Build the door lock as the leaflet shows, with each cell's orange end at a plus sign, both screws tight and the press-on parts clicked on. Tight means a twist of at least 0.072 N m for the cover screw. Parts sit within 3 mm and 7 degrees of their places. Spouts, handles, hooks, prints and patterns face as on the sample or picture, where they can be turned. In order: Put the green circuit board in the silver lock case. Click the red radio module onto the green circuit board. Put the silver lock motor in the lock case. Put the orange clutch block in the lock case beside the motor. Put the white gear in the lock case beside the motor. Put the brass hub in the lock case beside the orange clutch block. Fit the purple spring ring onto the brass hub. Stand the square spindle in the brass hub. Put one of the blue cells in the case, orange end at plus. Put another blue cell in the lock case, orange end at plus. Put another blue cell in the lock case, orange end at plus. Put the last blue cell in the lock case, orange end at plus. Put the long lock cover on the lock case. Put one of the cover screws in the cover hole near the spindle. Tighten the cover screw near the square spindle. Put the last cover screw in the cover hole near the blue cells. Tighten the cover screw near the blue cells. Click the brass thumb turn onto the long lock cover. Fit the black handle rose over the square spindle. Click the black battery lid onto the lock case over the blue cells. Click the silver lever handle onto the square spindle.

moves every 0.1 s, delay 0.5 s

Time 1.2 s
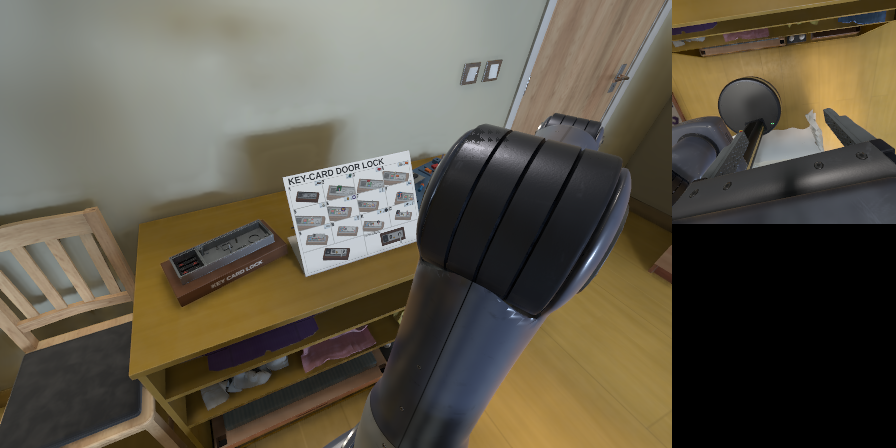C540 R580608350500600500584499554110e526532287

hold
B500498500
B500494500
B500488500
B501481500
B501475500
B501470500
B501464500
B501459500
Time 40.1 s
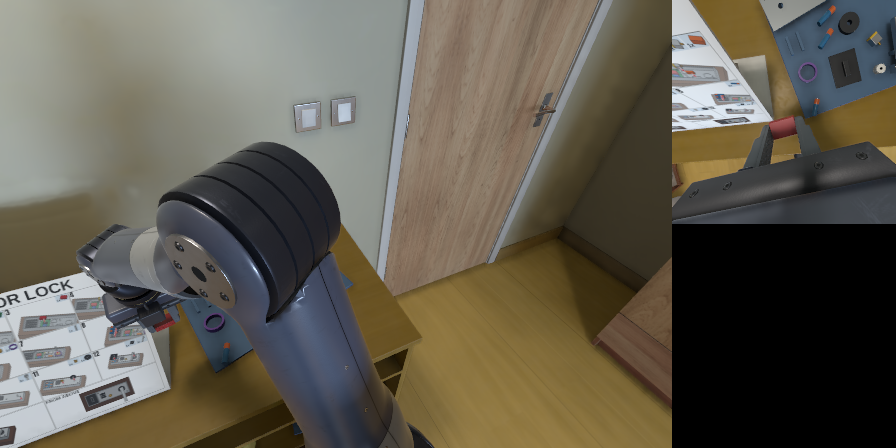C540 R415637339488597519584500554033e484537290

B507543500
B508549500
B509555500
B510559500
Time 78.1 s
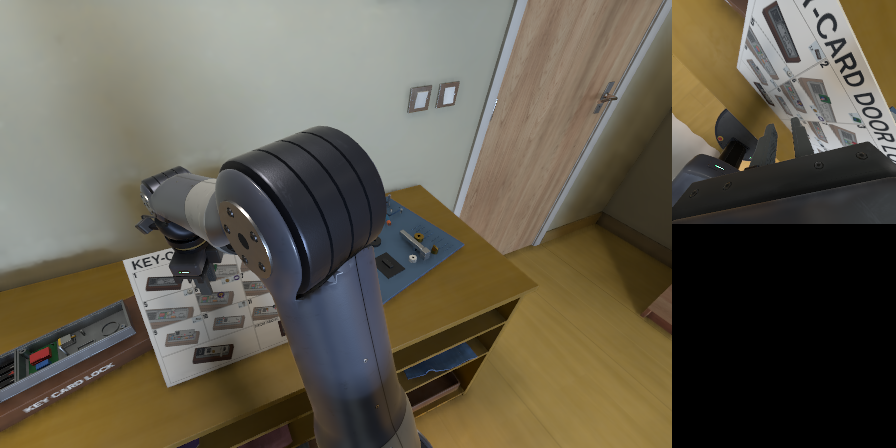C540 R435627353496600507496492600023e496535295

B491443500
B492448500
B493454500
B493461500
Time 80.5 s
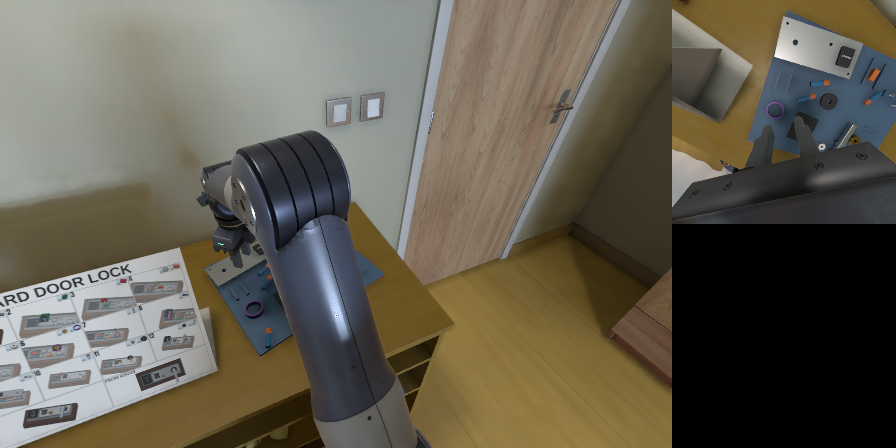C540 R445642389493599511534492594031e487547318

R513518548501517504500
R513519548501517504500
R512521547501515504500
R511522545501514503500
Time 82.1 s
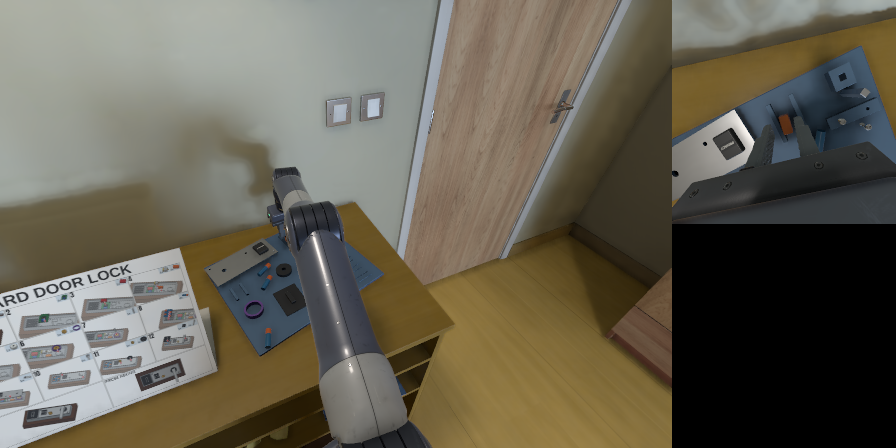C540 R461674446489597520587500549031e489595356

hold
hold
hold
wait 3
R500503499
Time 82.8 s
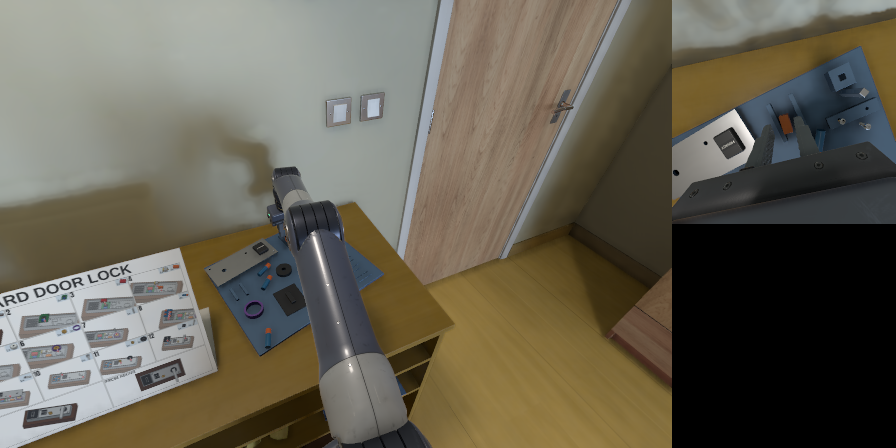C540 R461673446489597520587500549031e489594355

R500506499
R500507500
R501506500
R501507499500499500500
R501507499
R500506500
R500505500
R501503499
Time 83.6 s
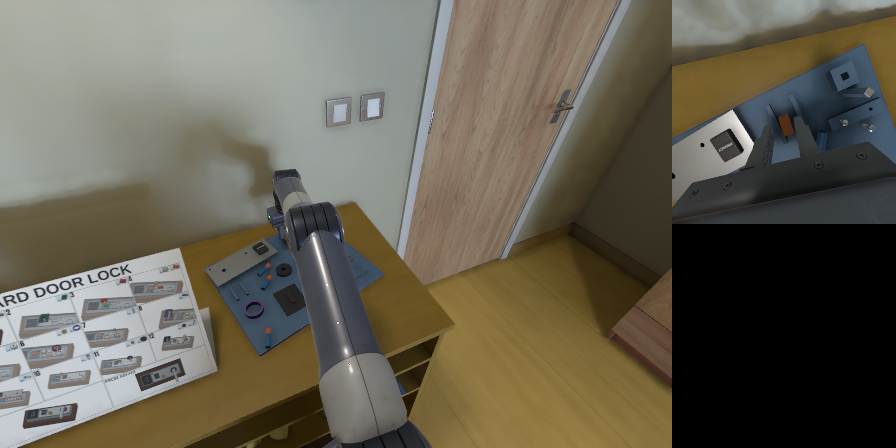C540 R461676446489597520587500549031e489596356

hold
hold
R500499499
R500499499500500500469
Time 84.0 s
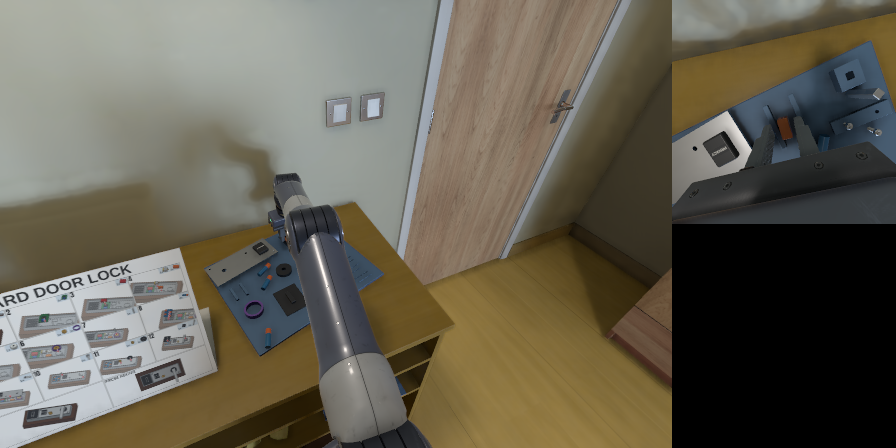C540 R461679446489597519587500549031e489598357

hold
hold
hold
hold
hold
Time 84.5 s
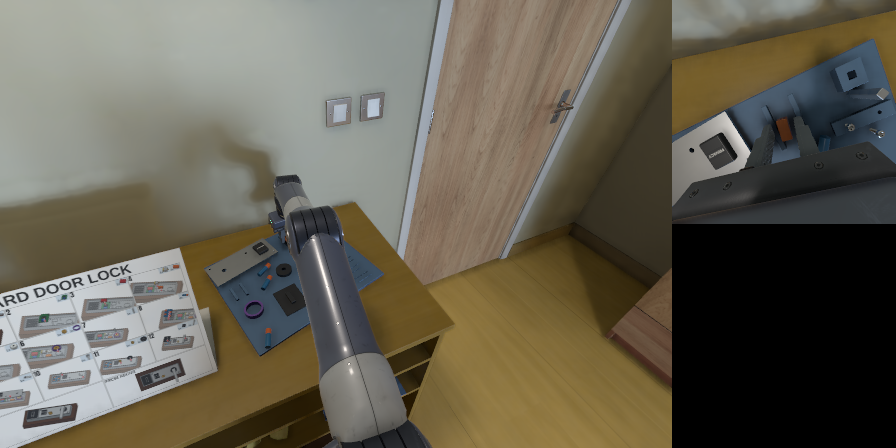C540 R461680446489598519587500549031e489598357

hold
hold
R500493499
R500486499
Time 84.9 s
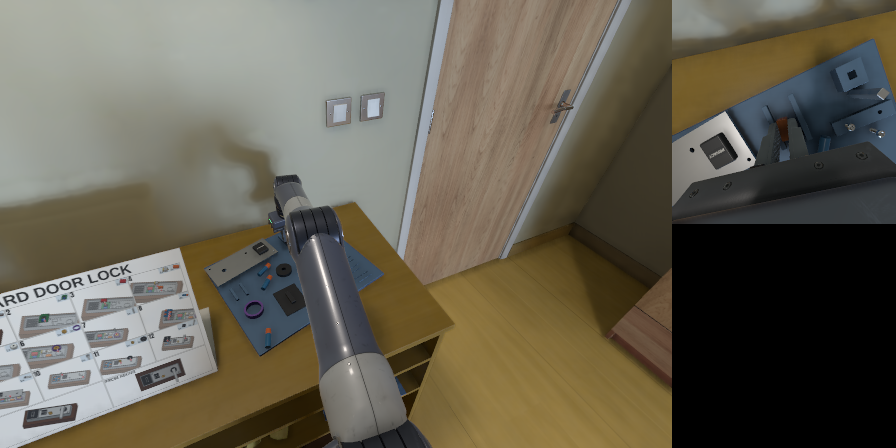C540 R461680446489598519587500549014e489598357

R500475497500501500500
R499466493500503500500
R495461480499505500500
R492462466499508500500
R490466457499510500500
R489470453498511500500
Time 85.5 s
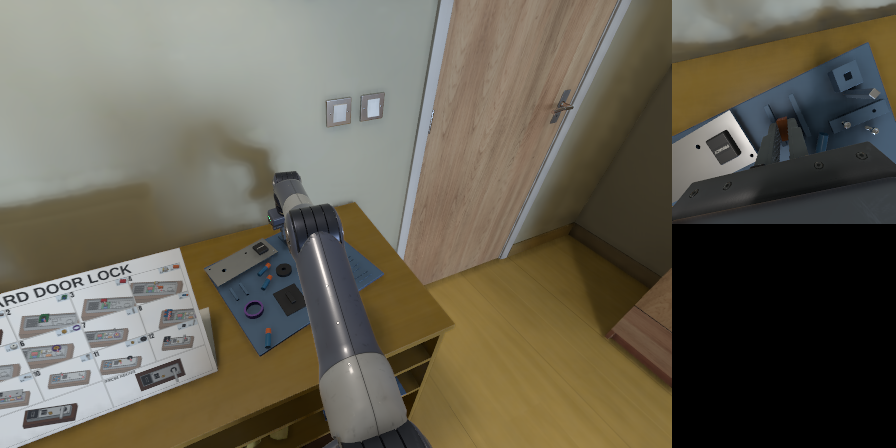C540 R461674446489598519587500549014e489594355

R489472453498511500500
R489473452498512500500
R488474452498513500500
R488474452498513499500
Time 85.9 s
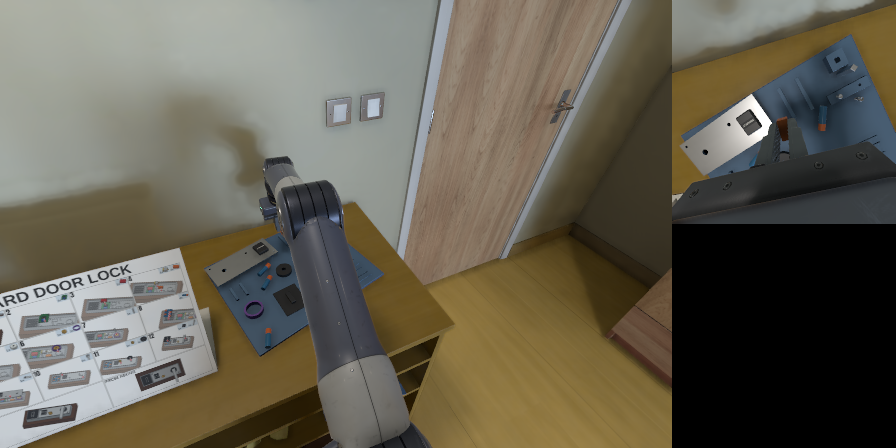C540 R457658433491598520592500539014e488574345

R489474453498514499500
R489473452499514500500
R488473452499514500500
R488474452499514499500
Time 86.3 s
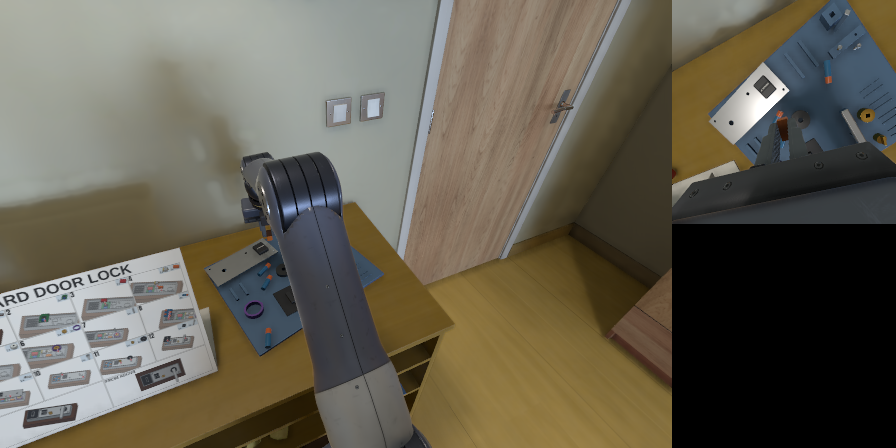C540 R453648415494598519597501524014e487560334

R488475453499514499500
R487474453499514500500
R483475454499514500500
R478479456499513500500
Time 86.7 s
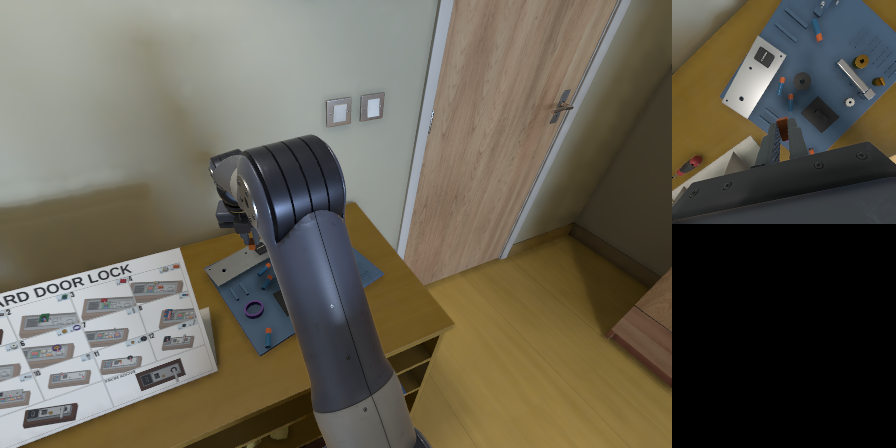C540 R446635392499598518600501500014e487545314

R471483459499512500500
R465486462500512500500
R459490467500511499500
R456494471500510499500
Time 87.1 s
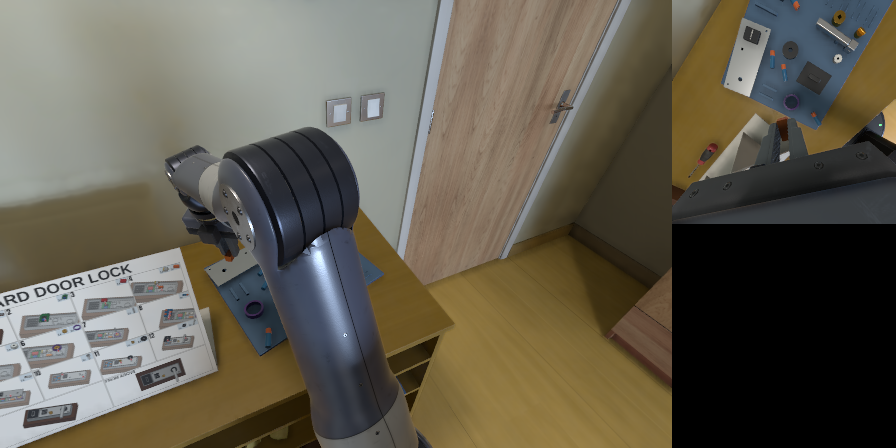C540 R439624371503598517598500479014e489538301

R458498478500508500500
R466499484500506501500
R480500491
hold
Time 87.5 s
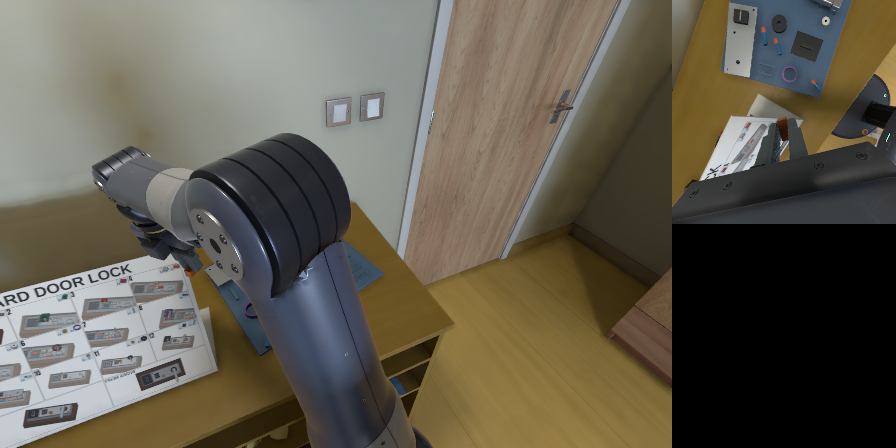C540 R426618357507598517593500463014e487538295

R501499500
hold
hold
hold
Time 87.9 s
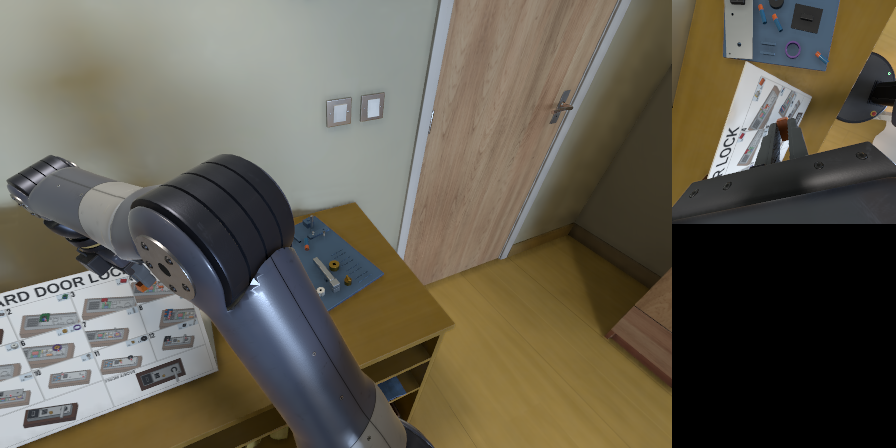C540 R409617348509598516588499453014e476542295

R502499501
R502500501
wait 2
R502499500
hold
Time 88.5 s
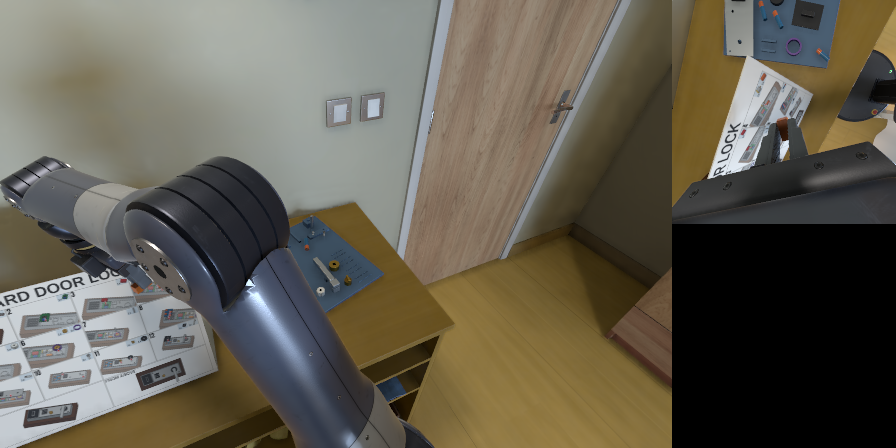C540 R408617348509598516588500453014e475543296

B500502500
R501499500 B501509500
B503519500
B505529500
B506538500
B507547500
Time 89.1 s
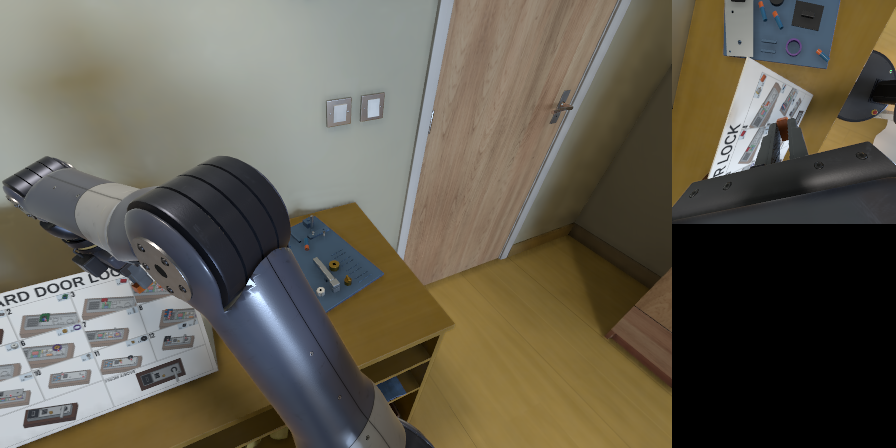C540 R409618348509598516588500453014e475543295

B508554500
B509559500
B510563500
B510565500
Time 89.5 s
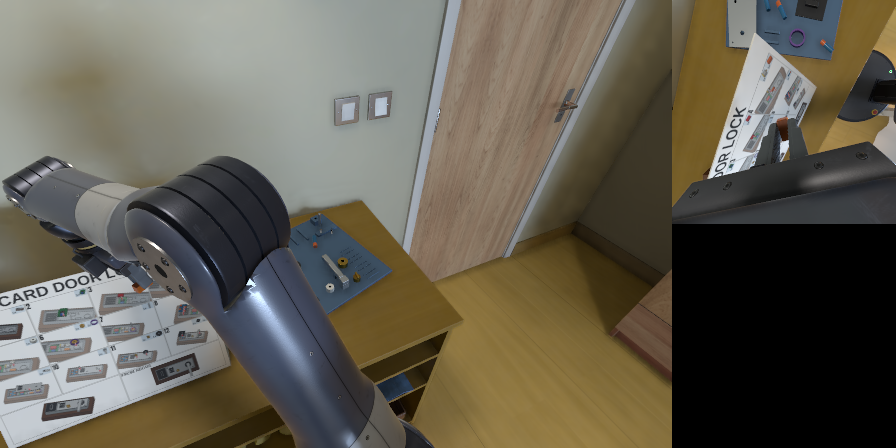C540 R409617348508598516588500453014e474543295

B511567500
B510565500
B510562500
B509559500
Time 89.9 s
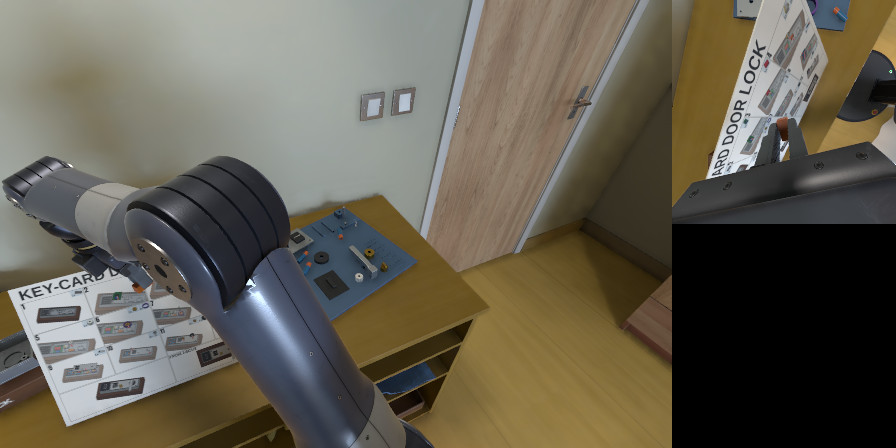C540 R409617348509598516588500453014e475543296

B508555500
B507547500
B506538500
B505530501
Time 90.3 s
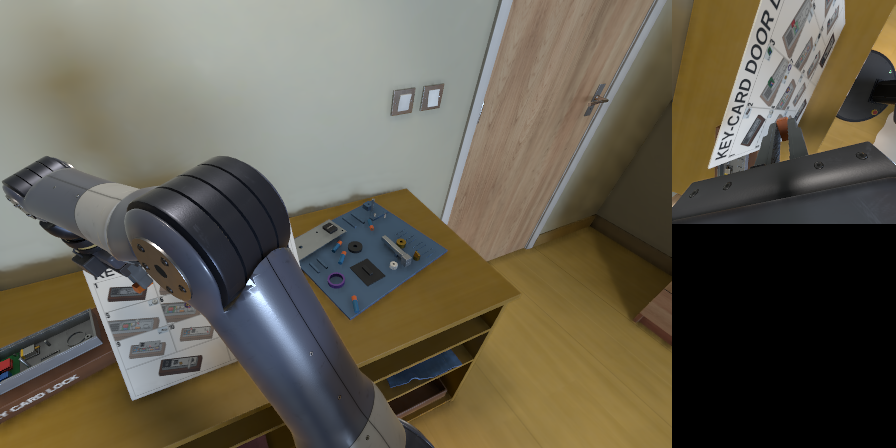C540 R409617348509598516588500453014e475543296

B503521500
B502510500
hold
hold
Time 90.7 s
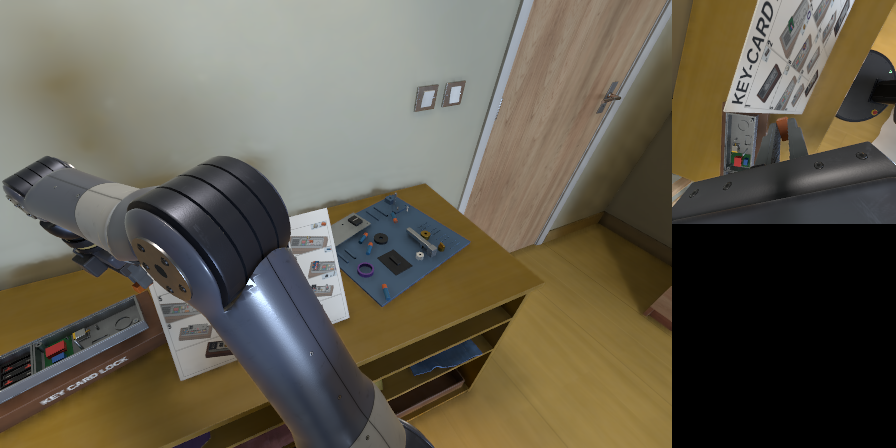C540 R409617348509598516588500453014e477542297

hold
hold
R495505501500501500500
R489512502500503500500
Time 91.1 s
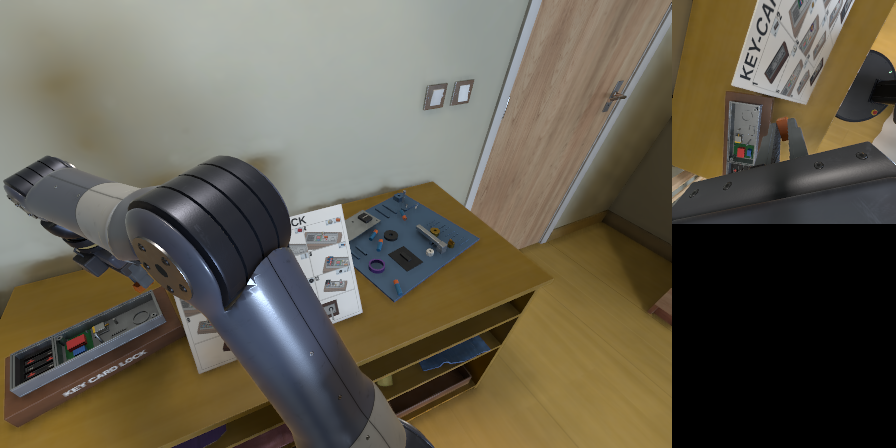C540 R409617348509598516588500453014e475542296

R479522503500506500500
R472528504501508500500
R467534504501510500500
R466536505501512500500
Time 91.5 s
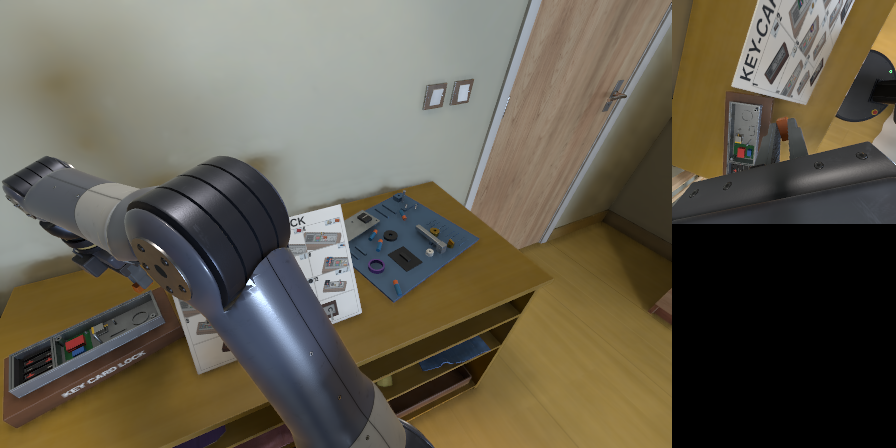C540 R408618348509598516588500453014e474543296

R465537505501513500500
R465537505502513500500
R466538505502513500500
R468539504501511500500
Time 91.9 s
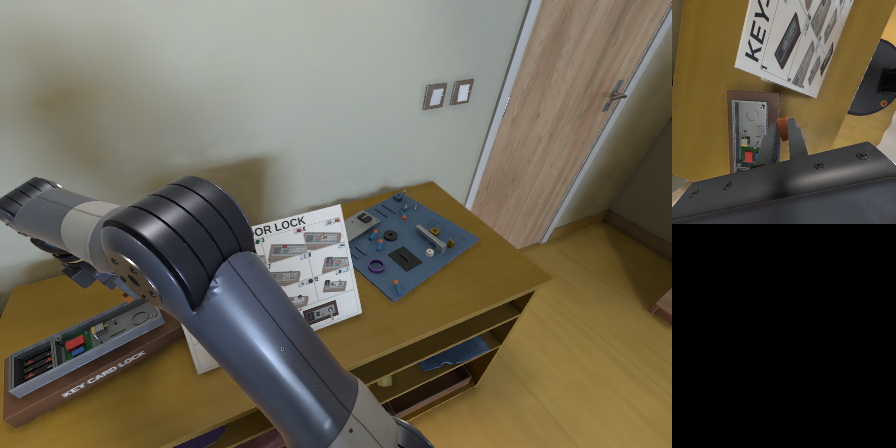C540 R398628350511598515583499445014e465549299

R475536503501509500500
R482532503501507500500
R491524502
R498517500501501500500
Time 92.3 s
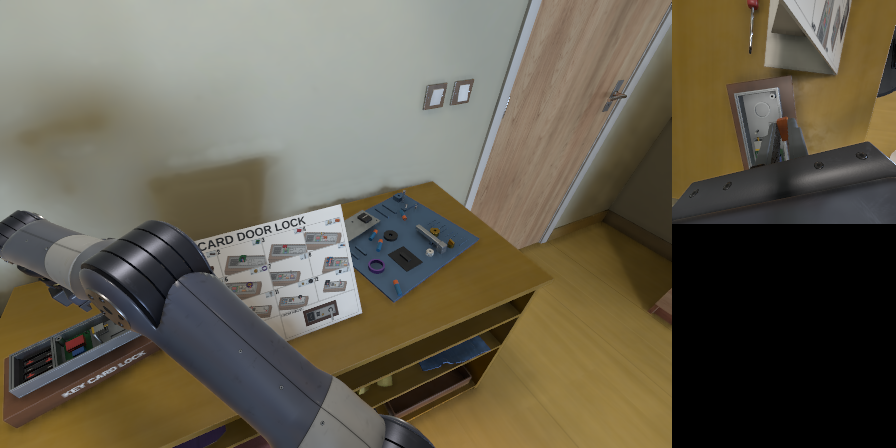C540 R380647352515598514569500427014e445572306

R501508499
hold
hold
R502498500
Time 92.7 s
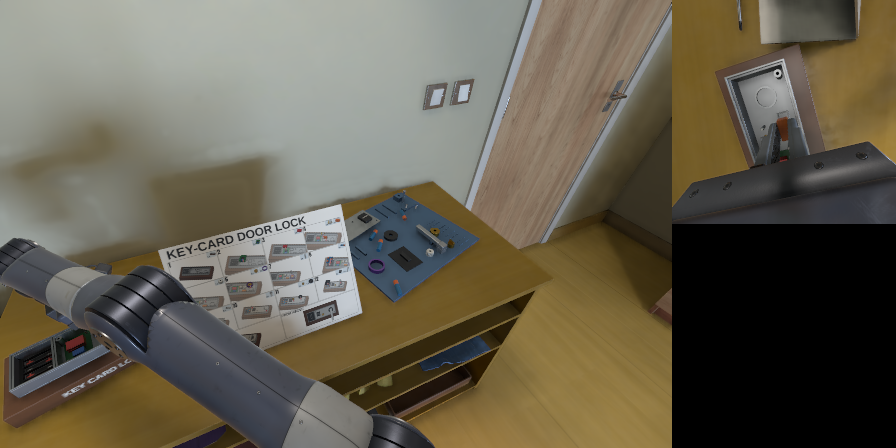C540 R372662354517598513561500421014e437590309

hold
hold
hold
R501499500
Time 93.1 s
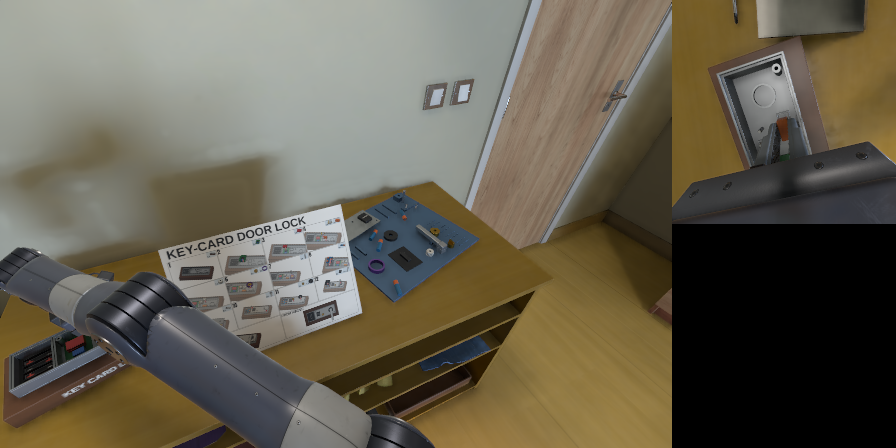C540 R372664354518597514561501421014e436591309

hold
hold
hold
hold
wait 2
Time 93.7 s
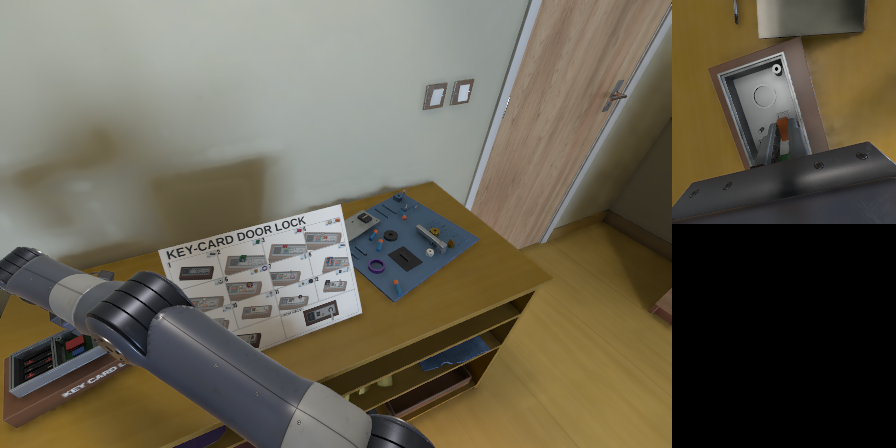C540 R372664354518597514561501421014e436591309

R501498499
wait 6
R501502500
R502505500
R502506500
R502505501
R501505501
R501506500
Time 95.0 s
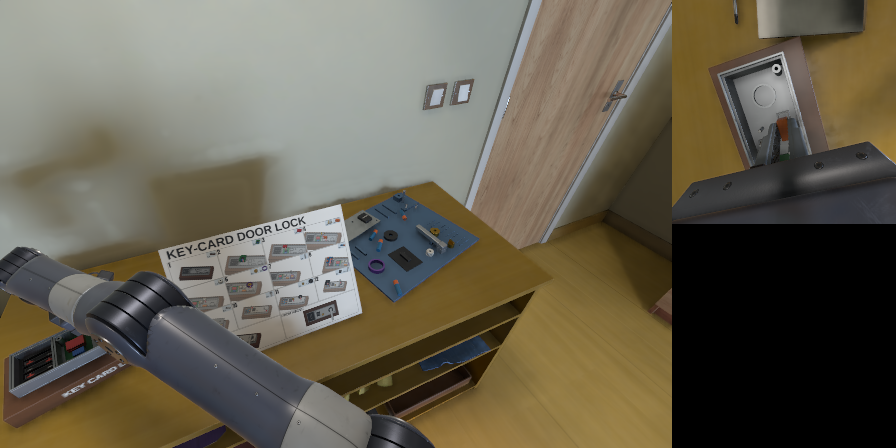C540 R372664354517597514561501421014e436591309

R501505499
R502505499
hold
R501501500499500500500
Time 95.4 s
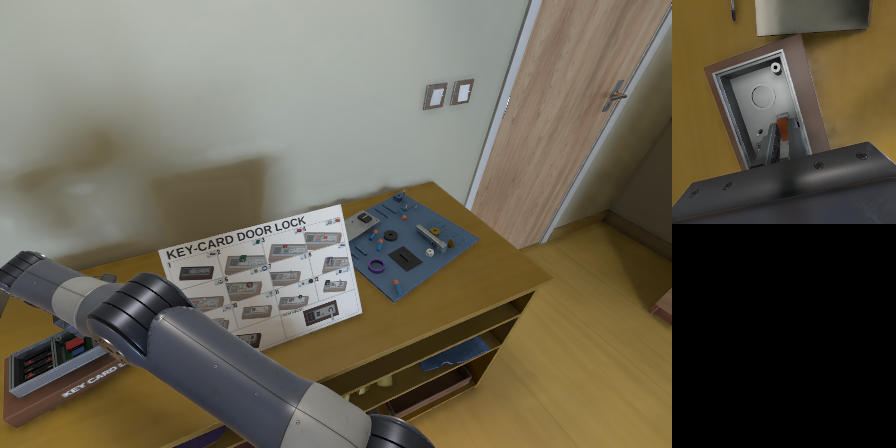C540 R372667354518597514561500421014e436592309

hold
hold
R501500500500500501510
R501500500500500501504
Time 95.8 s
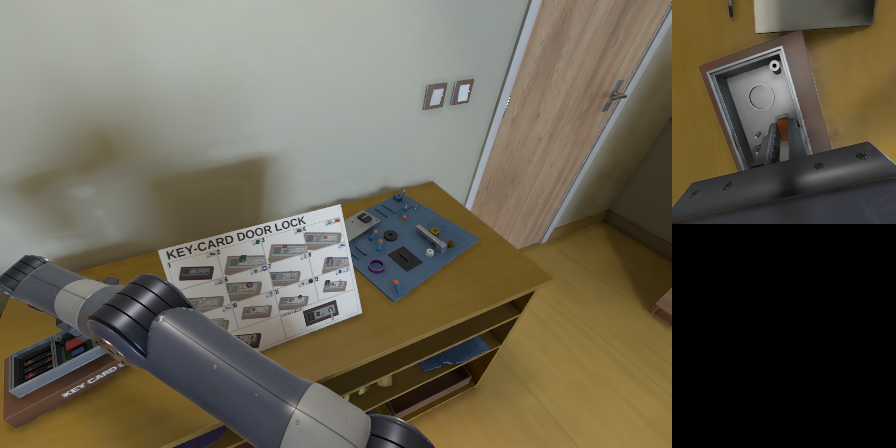C540 R372670354518597514561501421014e436593309

hold
hold
hold
hold
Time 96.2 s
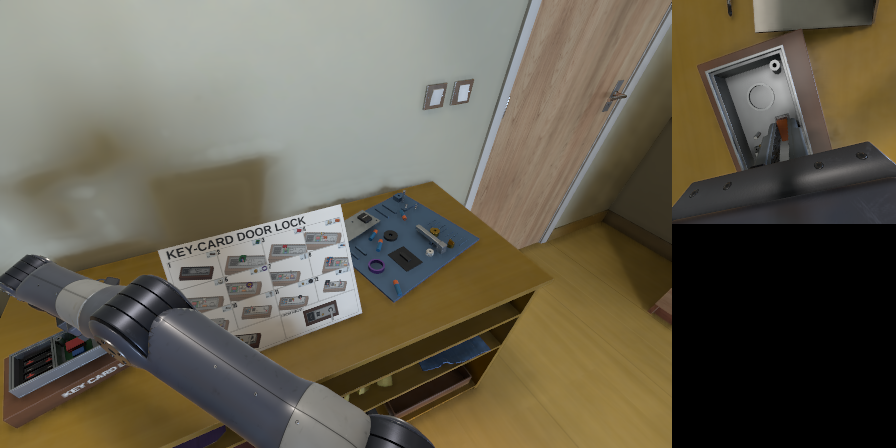C540 R372670354517598513561500421019e436593310

R501492499
R502484499
R505472498
R509463497500501500500
R520459493500502501500
R533461488500503501500
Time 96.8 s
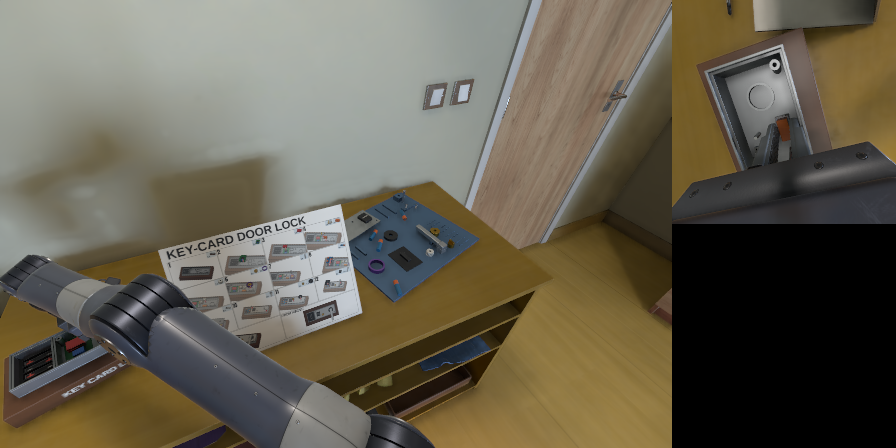C540 R372670354517598513561500421018e436593310

R540463485500503501500
R543467484500503501500
R545470484500504501500
R547471485499504501500
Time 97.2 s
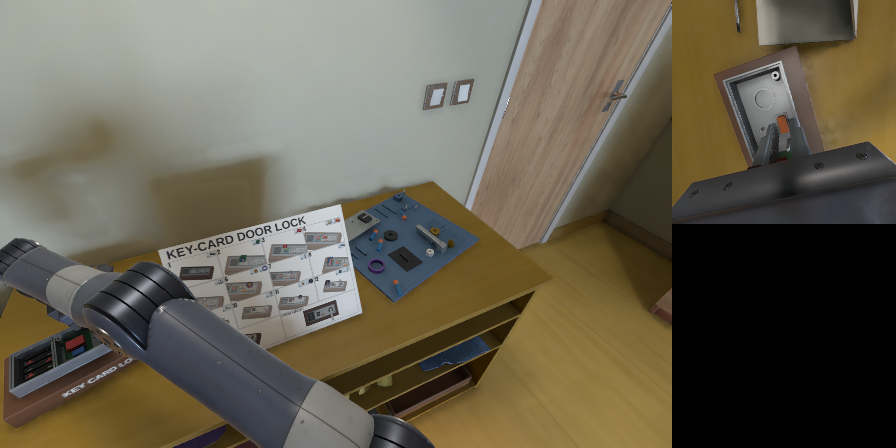C540 R375657353517598513560501420018e439586308

R548474489499504501500
R550477493500504501500
R552481499500504501500
R553485505499504501500
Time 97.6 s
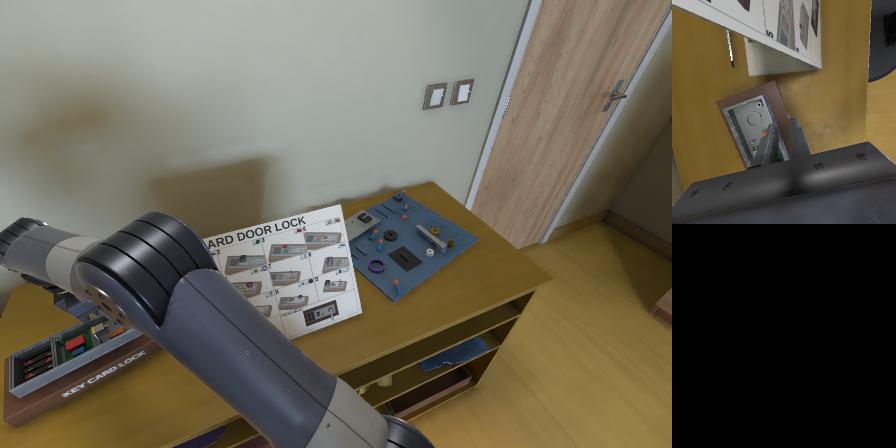C540 R391642346515598513556502417018e452562303

R553490512499504501500
R552494516499504501500
R551497519500505501500
R550498521500505501500
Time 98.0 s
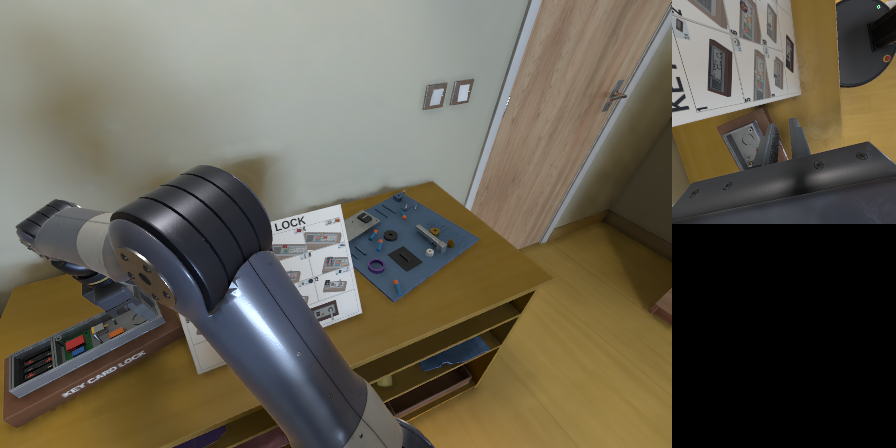C540 R415630342513598512551503414018e475542295

R550499522499505501500
R551500522500505502500
R551500522500505501500
R550499522500504501500
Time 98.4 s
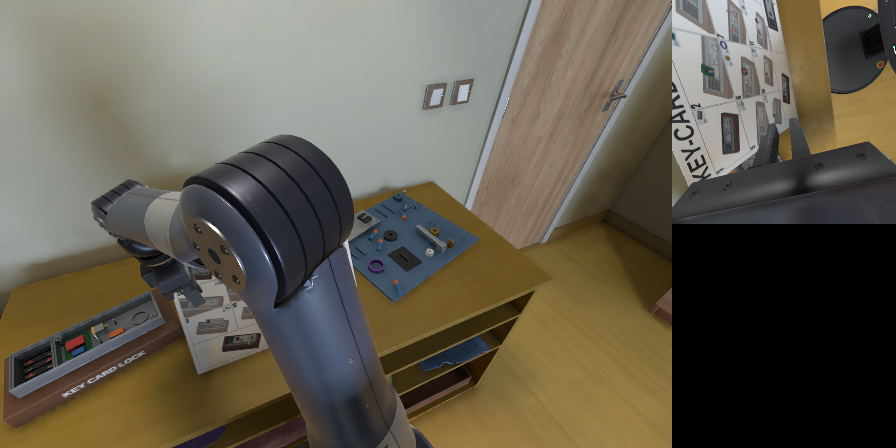C540 R438627348512599510545504411018e490536292

R550500522500505501500
R550500522500505501500
R550500522499505501500
R549499522499505501500
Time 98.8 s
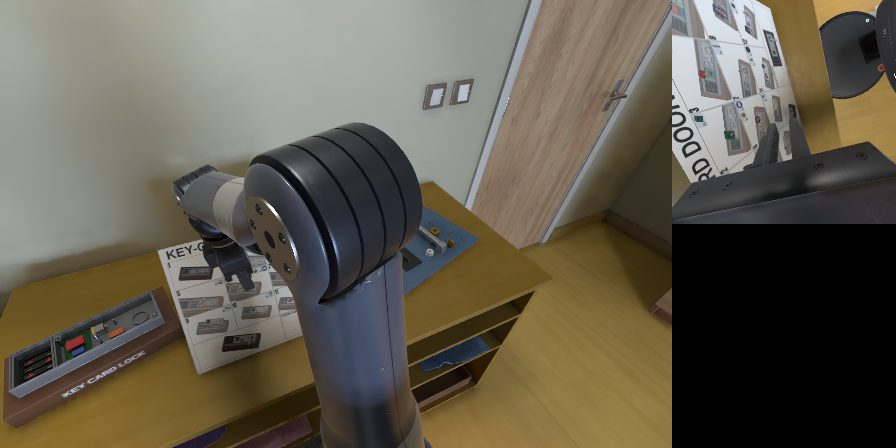C540 R460627358510599508537504407018e500533291

R550499522500505501500
R550500522500505501500
R549502524500505501500
R549505525499505501500
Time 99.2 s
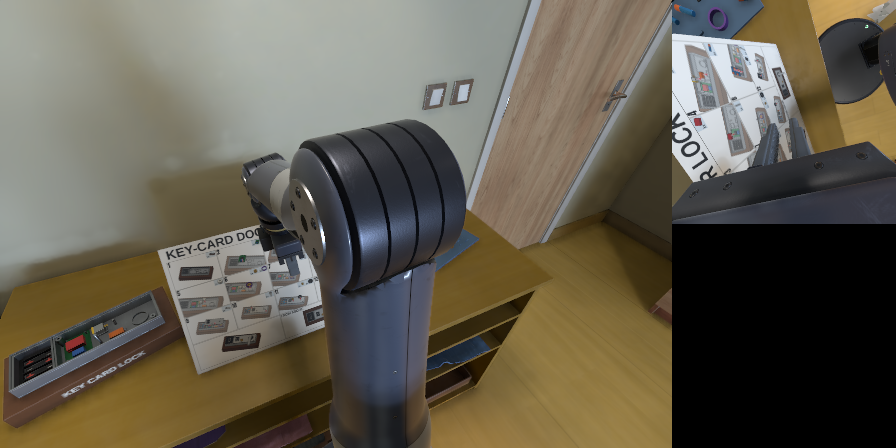C540 R482628367508599506531504405018e506533292

R547509526499505501500
R545512527500504501500
R543515529500504501500
R541519530500505501500
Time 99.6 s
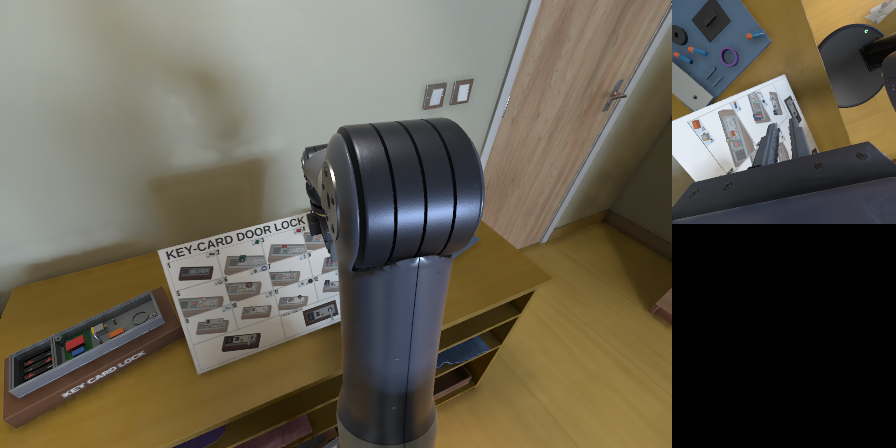C540 R504628377506600505523504403018e510534297

R539522531500505501500
R537524531499504501500
R536525531499504500500
R536526531500504500500
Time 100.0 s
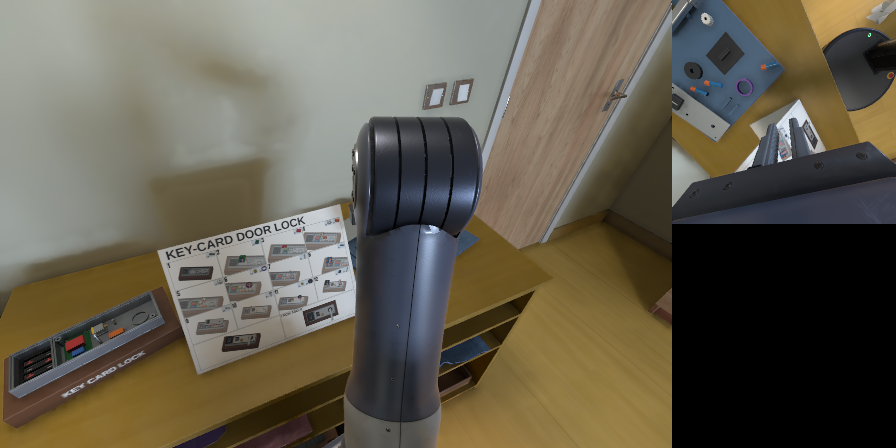C540 R525633388504600503516503401018e516538310

R536525531500504501500
R536525531500504501500
R536526531500503500500
R536526531500503500500
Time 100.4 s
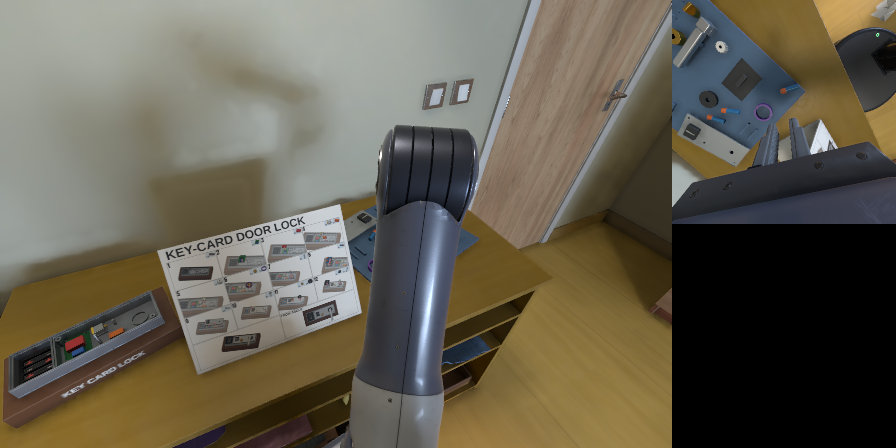C540 R540642400502600502510501401018e522545322

R536527531500504501500
R533528529500503501500
R528530524500502500500
R520529517501502500500
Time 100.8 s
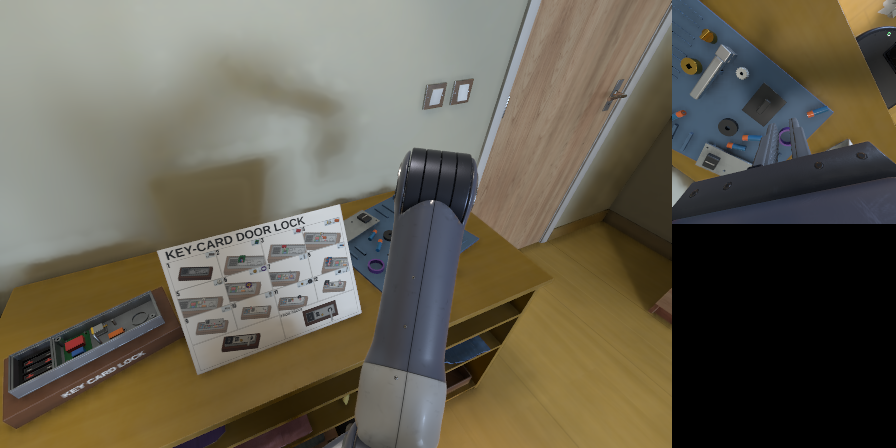C540 R558655415501600500504500400018e534564340

R511523509
R503516503
R499508500
R499502499
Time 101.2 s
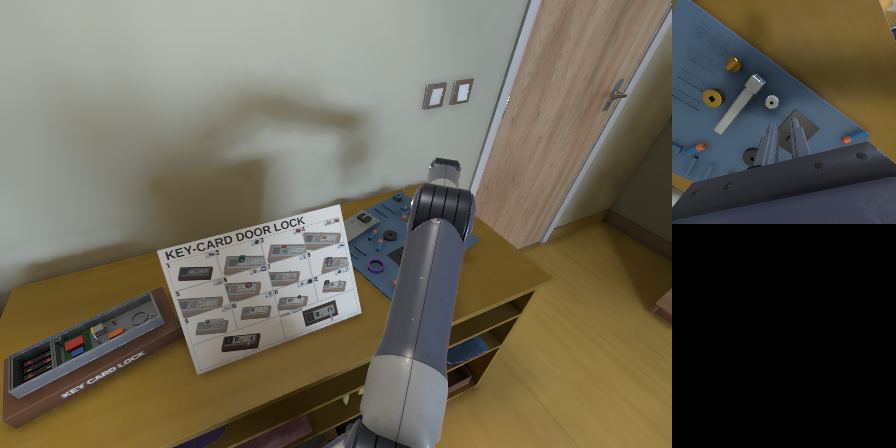C540 R573668427500600499499499400018e543587351

hold
hold
hold
hold
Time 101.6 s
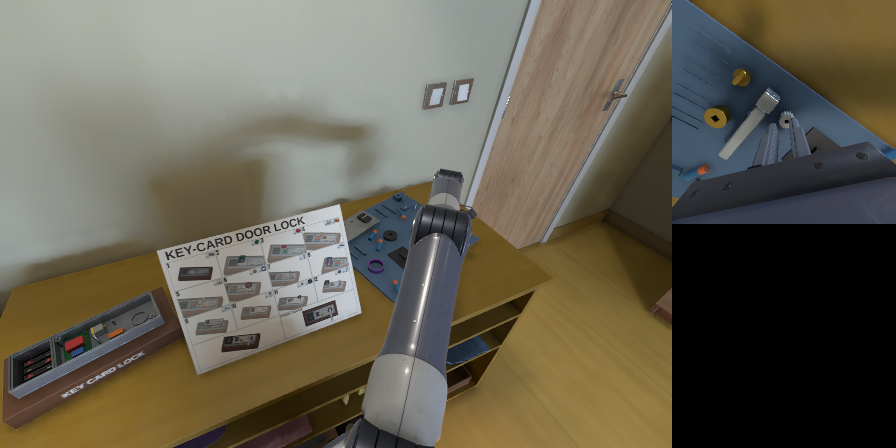C540 R576676429500600500498500400018e545595353

R498499499
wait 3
R500499499500500500521
hold
hold
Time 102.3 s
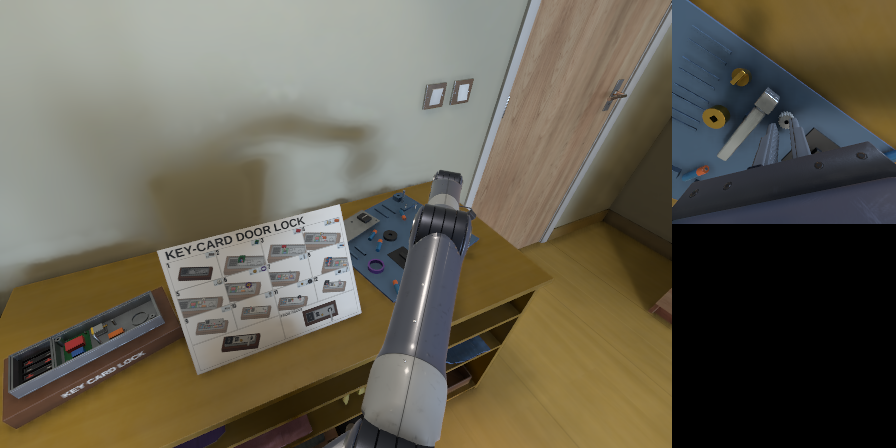C540 R576676429500600500498500400018e545595353

hold
hold
hold
hold
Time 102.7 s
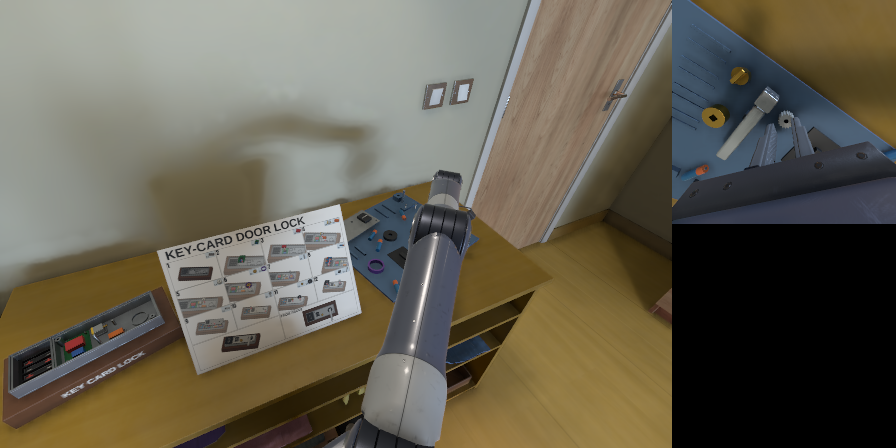C540 R575676429500600500498500400032e545595353

hold
R500501498500501500500
R500504497
R500506497
R500506497
R500507498
R500507499
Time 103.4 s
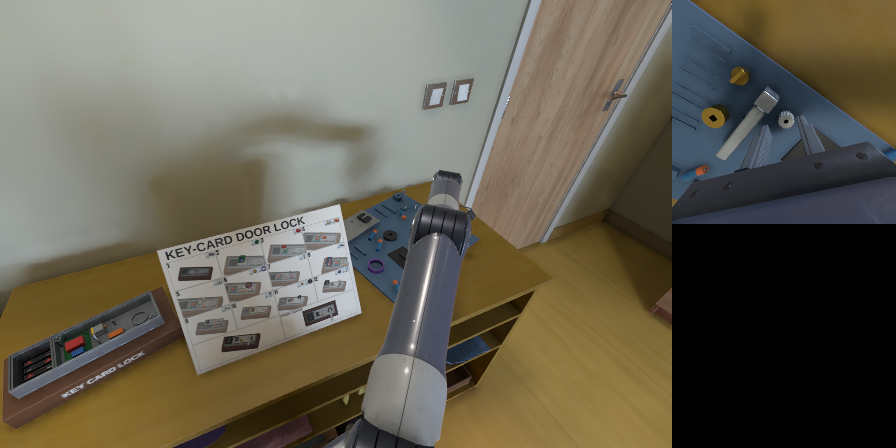C540 R575676429500600500497500400039e545595353

R500506499
R500505499
R500503499
hold
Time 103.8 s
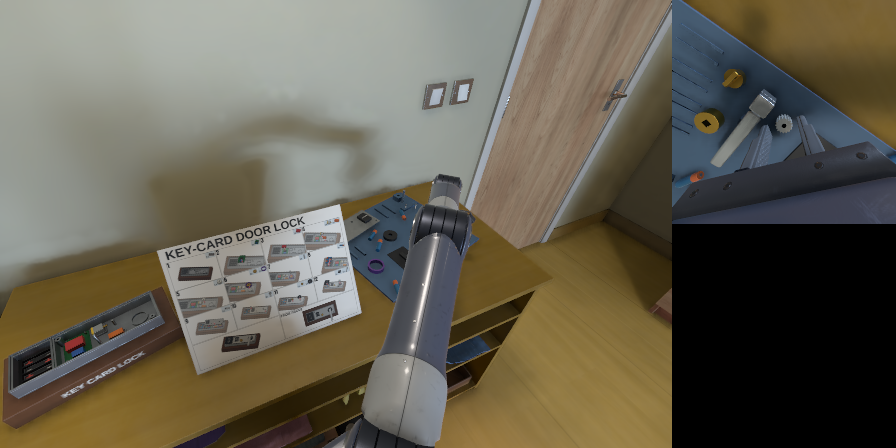C540 R576679429500600500497500400039e545595353

hold
R499499499500500500491
hold
hold
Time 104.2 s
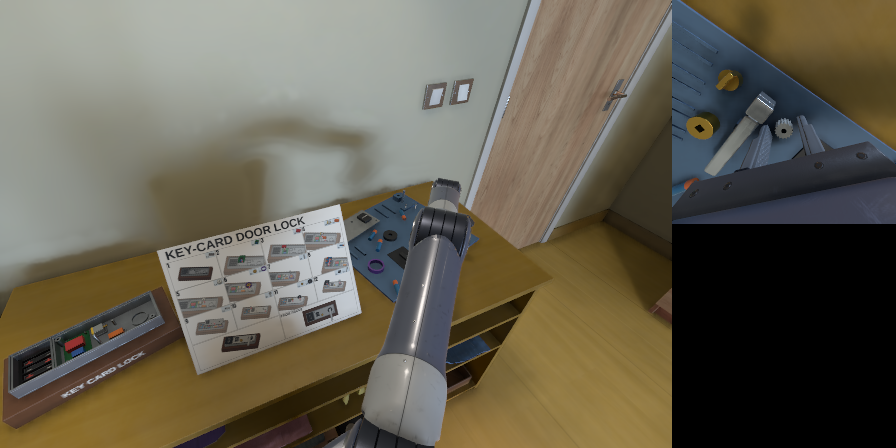C540 R576682428500600500497500400039e545597354

R500499499500500500491
hold
R500499499500500500491
hold
hold
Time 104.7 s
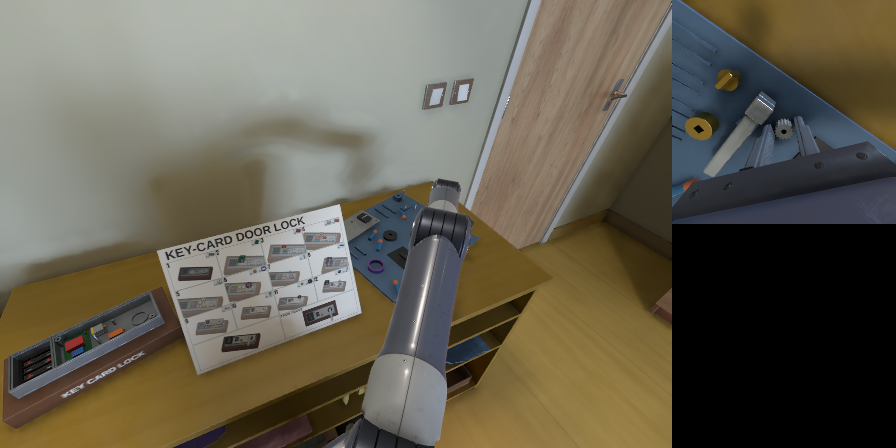C540 R576682429500600500497500400030e545597354

hold
hold
R499493499
R499486499
